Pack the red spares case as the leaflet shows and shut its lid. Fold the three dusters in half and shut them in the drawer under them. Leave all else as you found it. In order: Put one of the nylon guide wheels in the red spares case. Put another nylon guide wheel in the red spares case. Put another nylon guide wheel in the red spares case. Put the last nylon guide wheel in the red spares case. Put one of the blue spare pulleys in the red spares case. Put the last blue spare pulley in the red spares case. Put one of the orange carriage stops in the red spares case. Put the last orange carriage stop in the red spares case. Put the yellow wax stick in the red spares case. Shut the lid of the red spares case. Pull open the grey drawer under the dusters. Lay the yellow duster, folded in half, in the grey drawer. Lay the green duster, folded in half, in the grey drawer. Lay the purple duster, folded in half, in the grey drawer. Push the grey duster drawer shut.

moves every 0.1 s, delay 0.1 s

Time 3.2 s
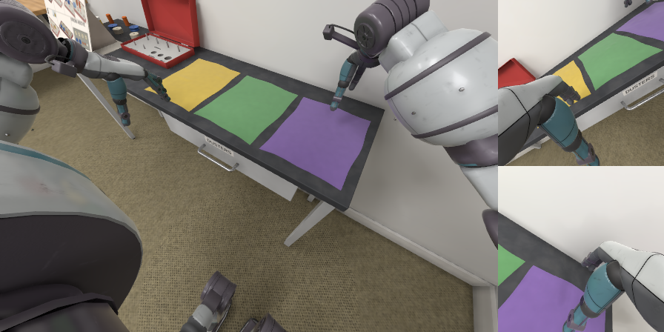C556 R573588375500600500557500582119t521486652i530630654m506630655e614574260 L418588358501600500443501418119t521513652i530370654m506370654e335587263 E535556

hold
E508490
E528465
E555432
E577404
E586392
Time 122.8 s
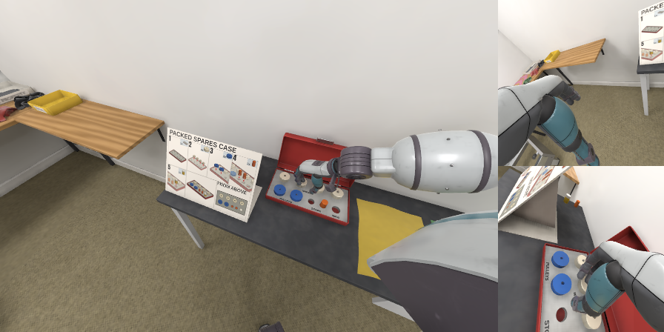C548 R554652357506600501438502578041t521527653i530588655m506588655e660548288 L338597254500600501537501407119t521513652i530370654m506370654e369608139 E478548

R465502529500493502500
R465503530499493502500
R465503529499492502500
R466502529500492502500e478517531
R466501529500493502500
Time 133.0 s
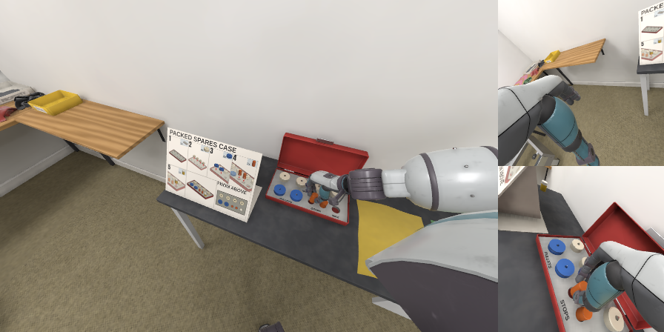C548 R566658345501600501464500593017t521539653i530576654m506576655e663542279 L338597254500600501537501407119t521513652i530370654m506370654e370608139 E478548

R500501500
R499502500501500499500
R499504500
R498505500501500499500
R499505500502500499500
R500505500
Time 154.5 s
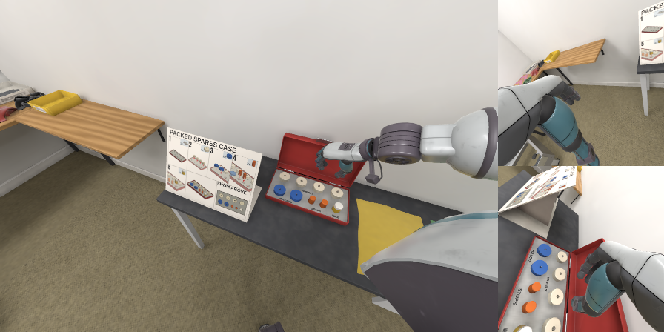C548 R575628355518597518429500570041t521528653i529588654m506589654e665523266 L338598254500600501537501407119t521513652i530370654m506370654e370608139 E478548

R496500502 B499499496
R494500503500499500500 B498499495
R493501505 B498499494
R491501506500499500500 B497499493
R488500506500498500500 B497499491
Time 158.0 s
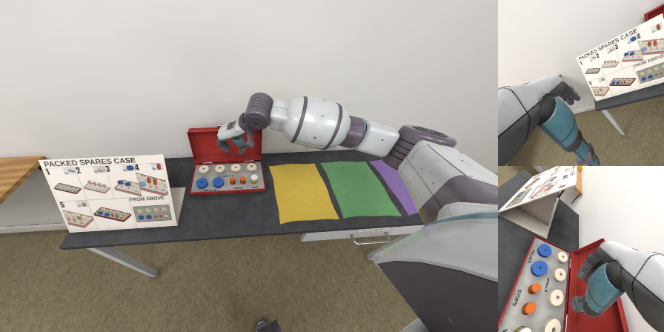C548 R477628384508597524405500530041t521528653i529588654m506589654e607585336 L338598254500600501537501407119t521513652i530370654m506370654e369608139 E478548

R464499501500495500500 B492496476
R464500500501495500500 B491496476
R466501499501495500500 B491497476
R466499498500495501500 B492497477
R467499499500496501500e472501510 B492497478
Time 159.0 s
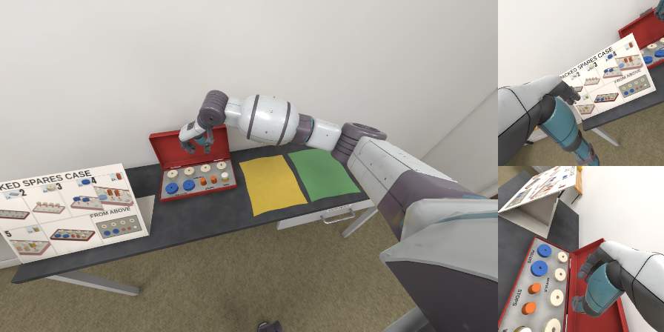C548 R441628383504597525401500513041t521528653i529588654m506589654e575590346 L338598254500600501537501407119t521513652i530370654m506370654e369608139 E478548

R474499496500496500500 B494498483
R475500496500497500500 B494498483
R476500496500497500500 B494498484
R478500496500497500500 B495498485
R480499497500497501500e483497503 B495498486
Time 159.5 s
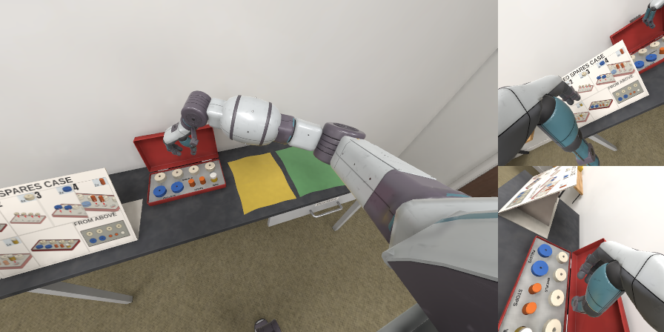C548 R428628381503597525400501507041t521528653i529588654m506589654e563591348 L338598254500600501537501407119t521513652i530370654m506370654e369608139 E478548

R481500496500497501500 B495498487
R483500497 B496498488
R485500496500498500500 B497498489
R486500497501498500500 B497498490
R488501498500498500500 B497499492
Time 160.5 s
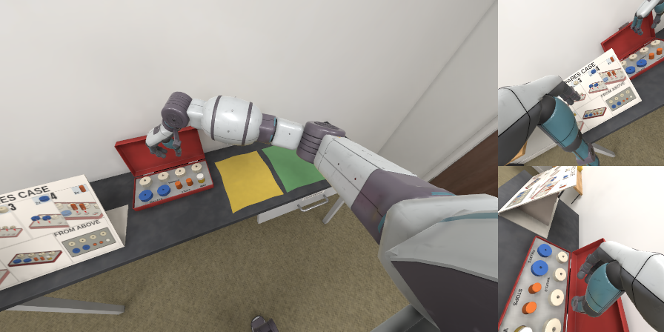C548 R414628378501597526400500501041t521528653i529588654m506589654e550590349 L338598254500600501537501407119t521513652i530370654m506370654e369608139 E478548

R498501500
hold
hold
hold
hold
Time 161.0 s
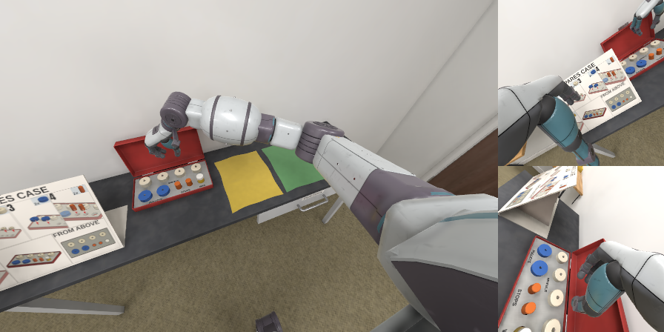C548 R414628378500597526400500500041t521528653i529588654m506589654e550590349 L338598254500600501537501407119t521513652i530370654m506370654e369608139 E478548

Rt500494502i499508502m500493496
Rt500480503i497522503m501475479
Rt500469501i494530501m501470460
Rt501468498i494528497m502477451
Rt501477496i495519495m501489465
Rm501497480
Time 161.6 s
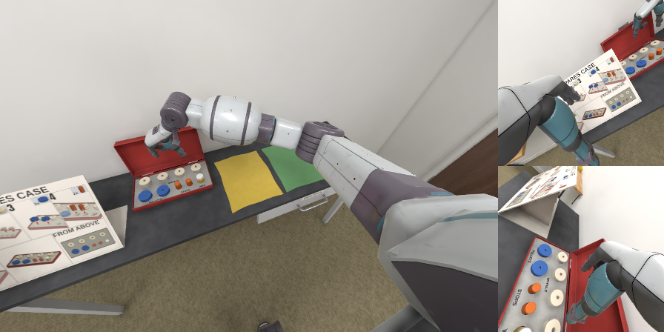C548 R414628378500597526400500500075t521494654i523622655m508556606e550590349 L338598254500600501537501407119t521513652i530370654m506370654e370608139 E478548

Rm500499491
hold
E502500
E517497
E545492
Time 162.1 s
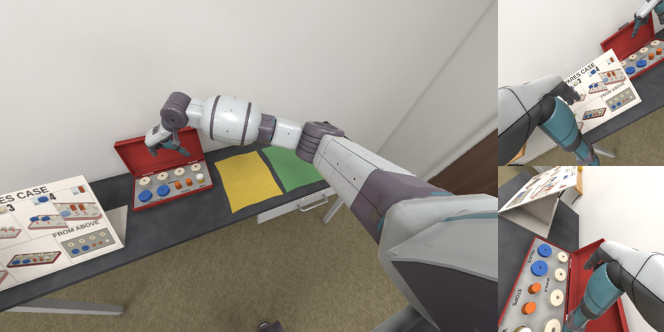C548 R414628378501597526400500501082t522486652i522624654m508554593e551590349 L338598255500600501537501407119t521513652i530370654m506370654e369608140 E478548

E578485
E600481
E602481
E583484
E551490
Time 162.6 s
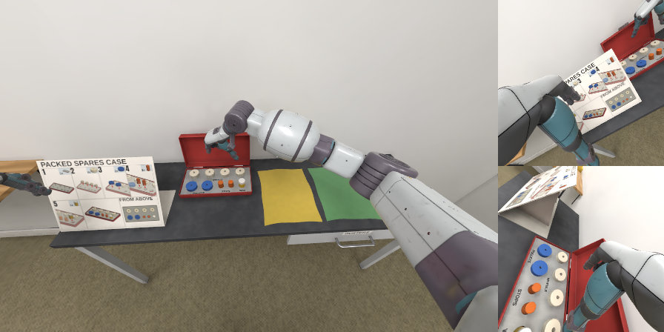C543 R484630399511597523409500542082t522486652i522624654m508554593e596592315 L364599318501600501495501400119t521513652i530370654m506370654e344610200 E503543

hold
hold
hold
hold
hold
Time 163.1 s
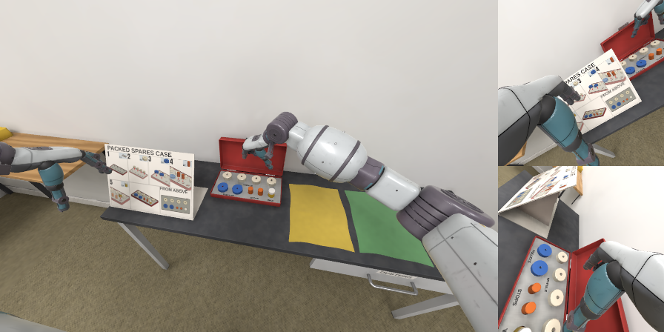C542 R506631399514597522415500553082t522486652i522624654m508554593e606593302 L376600334501600501482501402119t521513652i530370654m506370654e341611220 E510542

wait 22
R499497503501498499500t500507501i500498500
R498494507503497499500t500511501i500494500
R498490510505495498500t500513501i500492500
R497488513507493497500t500506500i500492499
R496484517508491496500t500506500i500499499
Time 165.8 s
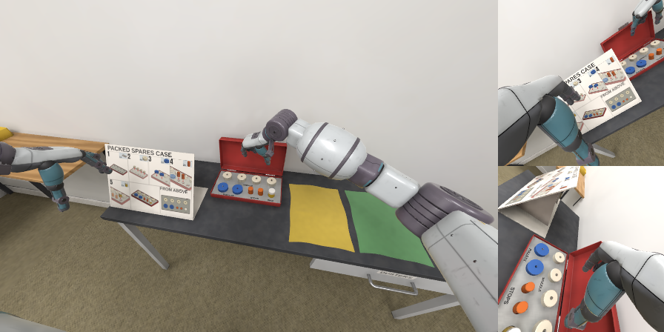C542 R505627403515594529412500547064t522499653i522614655m508554593e605590304 L376600334501600501482501402119t521513652i530370654m506370654e341611220 E510542

R496482519509490496500t500504500i500498499
R496481520510490496500t500507500i500497500
R497483521510490496500t500502500i500498500
R497487525511490496500
R496494528512491497500
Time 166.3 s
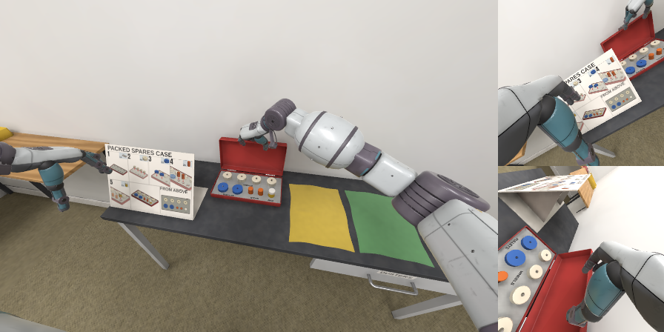C542 R503617416515586549404500529058t522505653i522611655m508554593e601585308 L376600334501600501482501402119t521513652i530370654m506370654e341611220 E510542

R496500527511492497500
R497501524509493498500
R498500518507495498500
R499500512505497499500
R499500506
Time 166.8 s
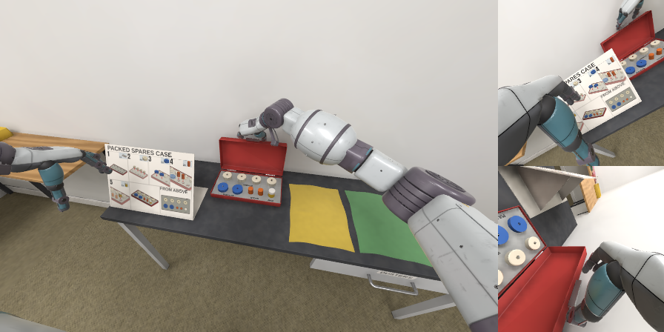C542 R501617428512577562402500518058t522504653i522612655m508554593e597585310 L376600334501600501482501402119t521513652i530370654m506370654e341611220 E510542

R500501502502500500500
R500500500501500500500
hold
hold
R501502502
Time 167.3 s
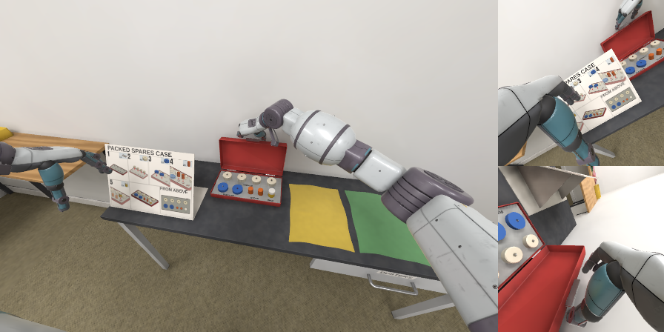C542 R501617428512577563402500518058t522504653i522612655m508554593e597585310 L376600334501600501482501402119t521513652i530370654m506370654e341611220 E510542

R501504504
R501507505e498499501
R501509506
R502509507
R502509507
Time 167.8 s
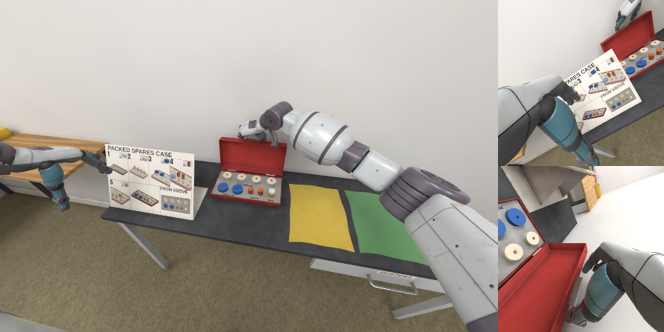C542 R502621431512577563402500518058t522504653i522612655m508554593e596586311 L376600334501600501482501402119t521513652i530370654m506370654e341611220 E510542

R501507506
R500505504
R500503502
hold
hold
Rt500503500i500498500
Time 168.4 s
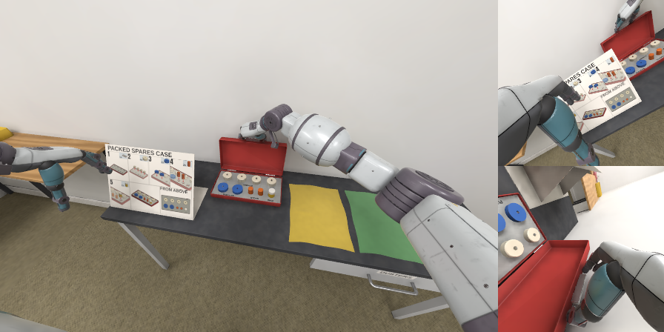C542 R502623433512577563402500518058t521504653i522611654m508554593e594586311 L376600334501600501482501402119t521513652i530370654m506370654e341611220 E510542

Rt500506500i500494500
Rt500509500i499491500
Rt501511500i500489500
Rt501512500i500489500
Rt501505500i500499500
Ri501495500m501500499
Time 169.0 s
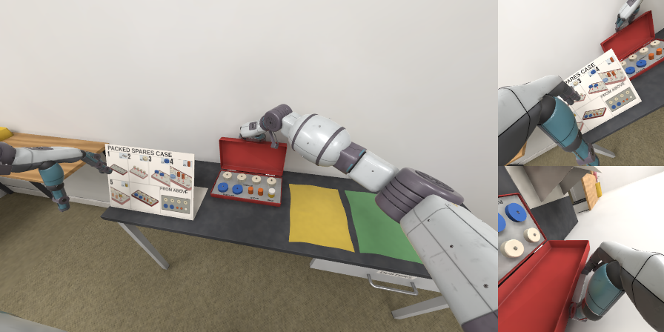C542 R502623433512577563402500518043t520515653i521602655m508554593e594586311 L376600334501600501482501402119t521513652i530370654m506370654e341611220 E510542

Rt501508500i501490500m501500496
Rt502512499i502485499
Rm500500496
Rt502514499i502484499m500500496
Rm500500496
Rm500500496
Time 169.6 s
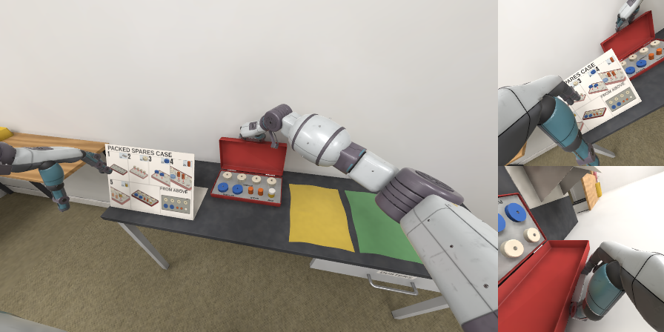C542 R502623433512577563402500518042t521516653i521601655m509554586e594586311 L376600334501600501482501402119t521513652i530370654m506370654e341611220 E510542

Rm500500496
R500500497
R499499495m500500496
R499498492501499500500
R499498490
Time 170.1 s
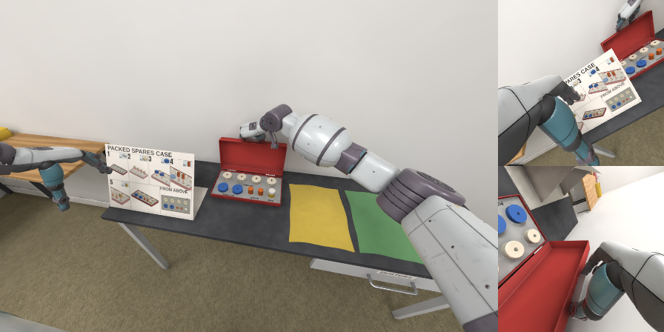C542 R502622431512576564402500518042t521516653i521601655m509554580e596587310 L376600334501600501482501402119t521513652i530370654m506370654e341611220 E510542

R498498488m500502499
R498498486501500500500
R497498483
R496498480501500500500
R496499478501500500500
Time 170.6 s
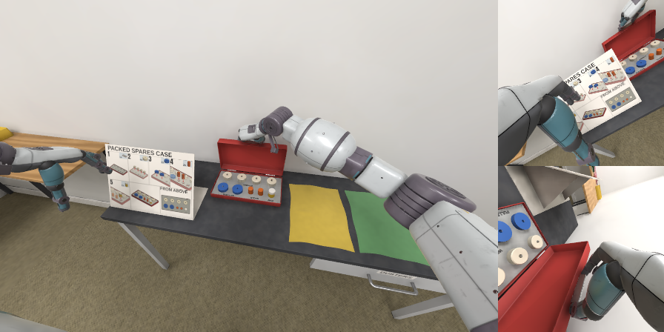C542 R500621423512575566402500518042t520516653i521601655m509556579e600589307 L376600334501600501482501402119t521513652i530370654m506370654e341611220 E510542

R496500477501500500500
R495502475501500500500e512505492
R495503473501500500500
R495505473501499500500
R495506474501499500500
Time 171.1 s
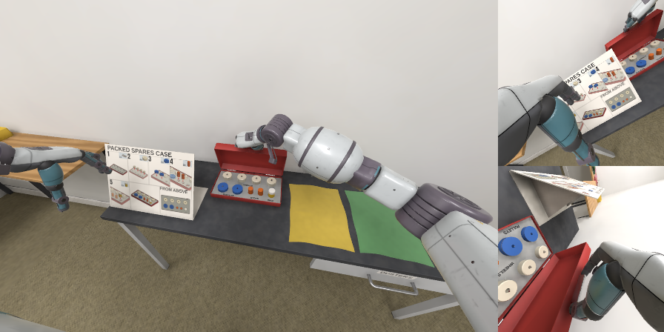C542 R498621409512572568402499518043t520515653i521600655m509556579e606593302 L376600334501600501482501402119t521513652i530370654m506370654e341611220 E510542

R495508474501500499500
R495510474502500499500
R495511475
R495513475501500500500
R495514477501500500500
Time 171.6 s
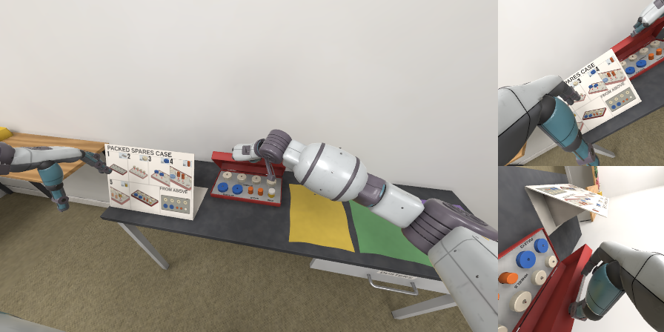C542 R495626396512570570402499518043t521515653i521600655m509556579e610600296 L376600334501600501482501402119t521513652i530370654m506370654e341611220 E510542

R496515477502500499500
R496516478502500499500
R496518479
R496519480502500500500
R496520480
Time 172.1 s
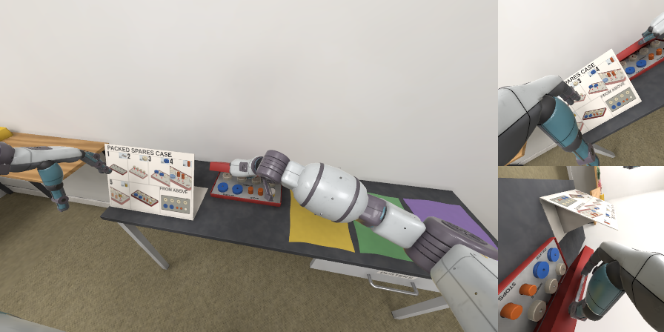C542 R493635384513567573402499518043t522515653i522600655m509556579e611609288 L376600334501600501482501402119t521513652i530370654m506370654e341611220 E510542

R496520482502500499500
R497519485
R497520486501500500500
R497519487502500500500t499515498e500511489
R497519488e500510490
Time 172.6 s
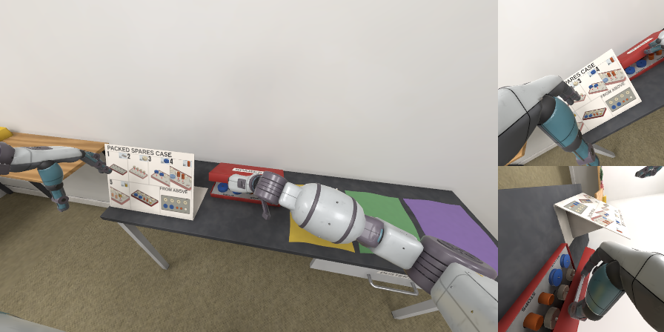C542 R492646376513565575402499518043t522515653i522600655m509556579e611617281 L376600334501600501482501402119t521513652i530370654m506370654e341611220 E510542

R498518490501500499500e499511490
R498517491
R498514493501500500500
R498512494
R499511495501500499500
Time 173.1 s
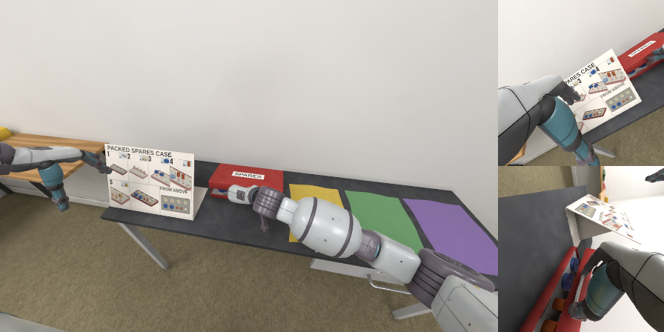C542 R491655373514564576402499518043t521515653i522600655m509556579e610623276 L376600334501600501482501402119t521513652i530370654m506370654e341611220 E510542

R499509496
R499506497
R499502498
R499500498
hold
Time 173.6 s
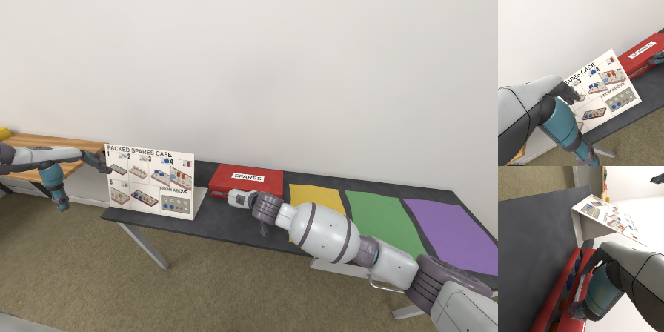C542 R491658372514563577402500518043t521515653i521600655m509556579e610625275 L376600334501600501482501402119t521513652i530370654m506370654e341611220 E510542

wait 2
R499501497501499500500
R498503496
R498504496501500499500
R498502496
R498503496500500500500
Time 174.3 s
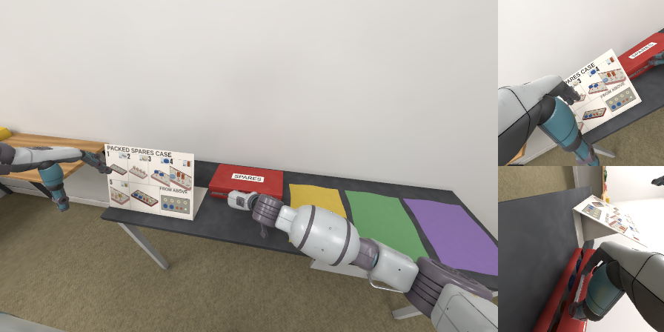C542 R491660371514561578402500518043t521515653i521600655m509556579e609626273 L376600334501600501482501402119t521513652i530370654m506370654e341611220 E510542

R498503497
R498503497
R498503497
R498504496
R498504496
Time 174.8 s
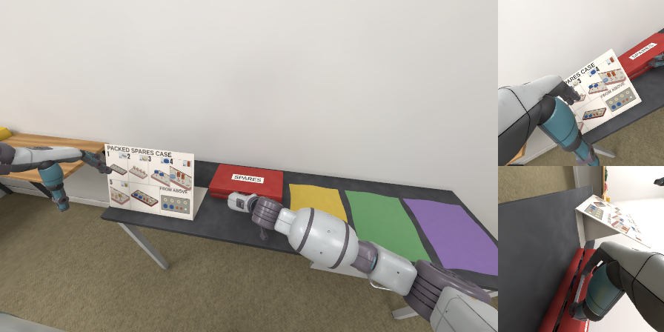C542 R491662371514561578402499518043t521515653i521600655m509556579e609628272 L376600334501600501482501402119t521513652i530370654m506370654e341611220 E510542

R498503497
R498503497
R498503497
R498504497
R498505497
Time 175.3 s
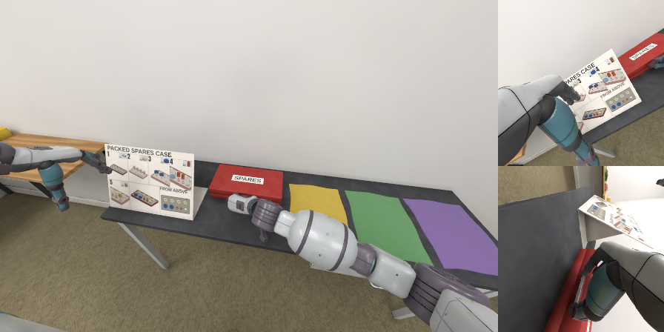C542 R490664371514561578402499518043t519515653i521600655m509556579e608629271 L376600334501600501482501402119t521513652i530370654m506370654e341611220 E510542

R499506497
R500499500500500500500t505515499
R499498500
hold
hold
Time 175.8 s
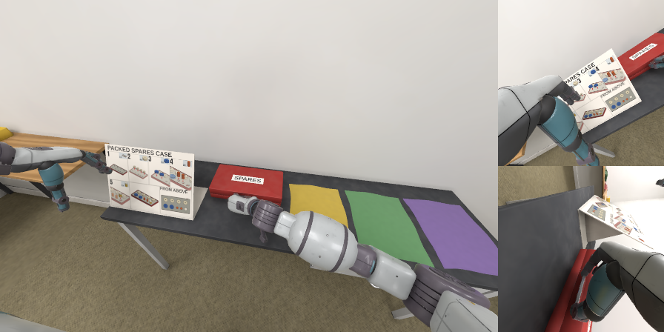C542 R490664370514561578402499518043t518514653i522599655m509556579e609629271 L376600334501600501482501402119t521513652i530370654m506370654e341611220 E510542

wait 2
R500500500
hold
Rt505516499i501486498
hold
Rt504514500i500488499
Rt501506500i500495500
Rt500499500i500500501
Ri501500500
Rt500499500i501500500
Ri500501500
Rt500498500i500502500
Rt501495500i500507500m500499503
Rt502492500i500509500m500499507
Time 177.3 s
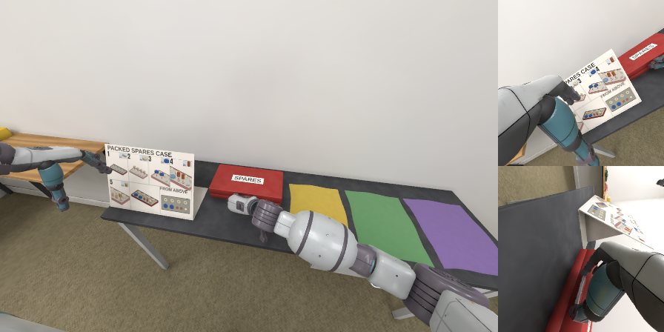C542 R490664371514561578402499518048t518511653i522602655m509556579e609629271 L376600334501600501482501402119t521513652i530370654m506370654e341611220 E510542

Rt502495500m500500507
Rt502498500m500500508
Rm500500506
Ri500500499m500499505
Rm500499503
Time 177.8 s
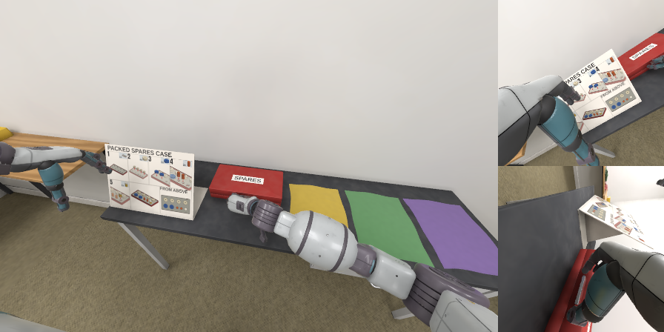C542 R490664371514561578402499518057t521506653i522610655m509555590e609629271 L376600334501600501482501402119t521513652i530370654m506370654e341611220 E510542

hold
hold
R499496494
R497492488499500499500
R496487482
R497484479
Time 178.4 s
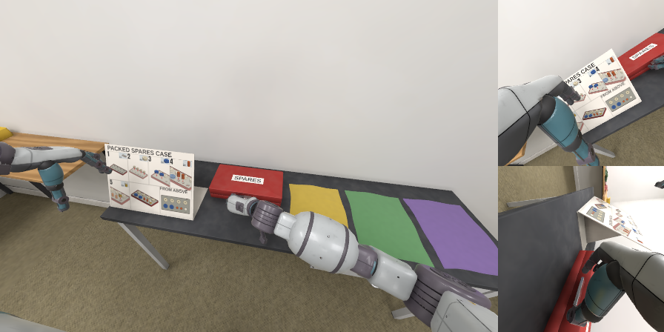C542 R490662367514561578402500518056t521506653i522610654m509554592e609629270 L376600334501600501482501402119t521513652i530370654m506370654e341611220 E510542

R505485481498504503500
R514488484495509505500
R520491487494511506500
R522492490494512506500
R522492490493513506500
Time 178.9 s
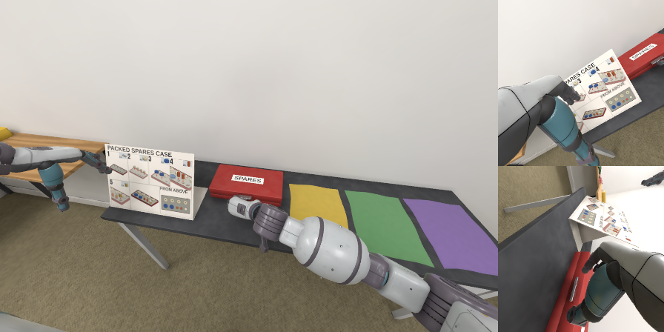C542 R496655358518568571405494530056t521506653i522610654m509554592e613631263 L376600334501600501482501402119t521513652i530370654m506370654e341611220 E510542

R522492490493513506500
R522493490494512506500e508502487
R522493490494512506500e508501488
R522492490494513507500e507501488
R523492491493513507500e506501487
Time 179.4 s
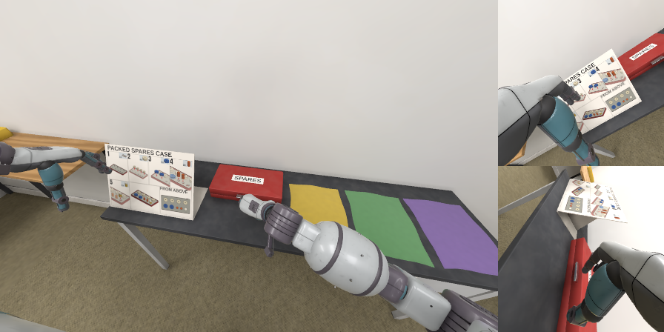C542 R508652352524579557415488552056t521506653i522610654m509554592e617632256 L376600334501600501482501402119t521513652i530370654m506370654e341611220 E510542

R523492490493512506500e506501488
R523492490493512506500
R523493490494512506500
R523493491494512506500
R524494490496513506500
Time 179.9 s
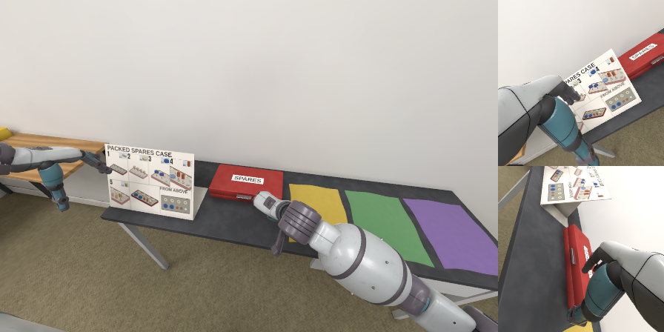C542 R520648345524588541431485571056t521506653i522610654m509554592e621633248 L376600334501600501482501402119t521513652i530370654m506370654e341611220 E510542

R526497489499513507500
R527498488502512508500
R528499488503512508500
R528499488503513508500e513498467
R527500489503513507500e513497467
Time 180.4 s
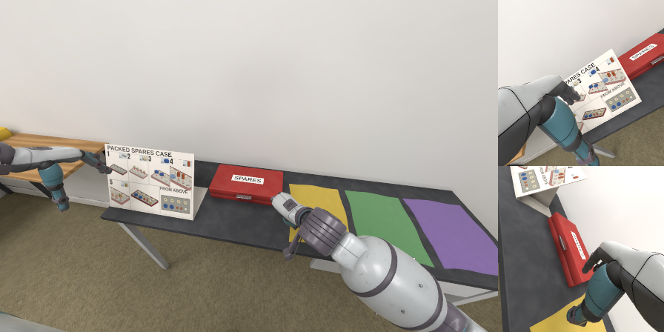C542 R535646339519591536452477585056t521506653i522610654m509554592e628633232 L376600334501600501482501402119t521513652i530370654m506370654e341611220 E510542

R527500489503513507500
R527500488503513508500
R528500488503512508500
R528499488504512507500
R528499488504513507500
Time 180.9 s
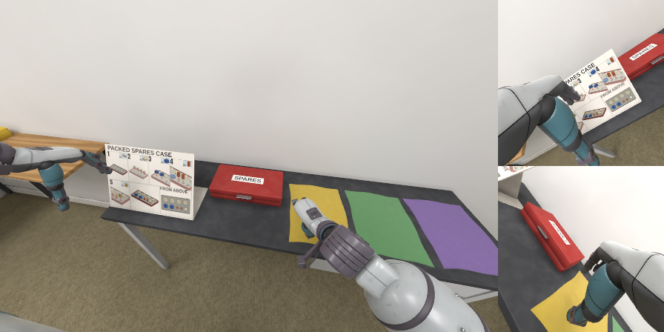C542 R550646333513592537477466591056t521506653i522610654m509554592e634630213 L376600334501600501482501402119t521513652i530370654m506370654e341611220 E510542

R528500488503513508500e507493468
R527500488503513508500e507492469
R527500488503512507500
R524500489503511506500
R520500491502510505500
